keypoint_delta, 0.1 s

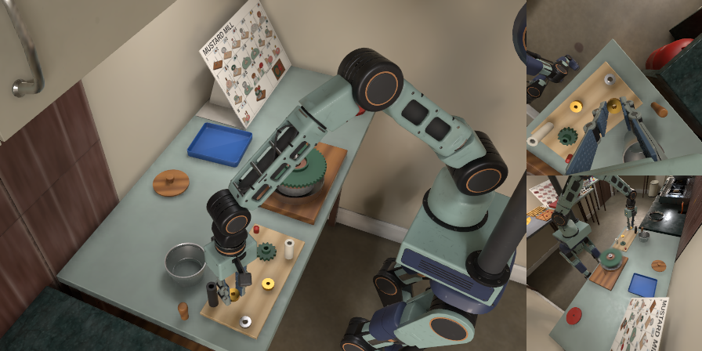R -67 990 594, -1 100 -1, -79 -1 -62, 28. Base. Camera 1070, 0 72 70, 100 0 0

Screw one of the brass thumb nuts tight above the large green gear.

R530467522480499482524501518 B500500500
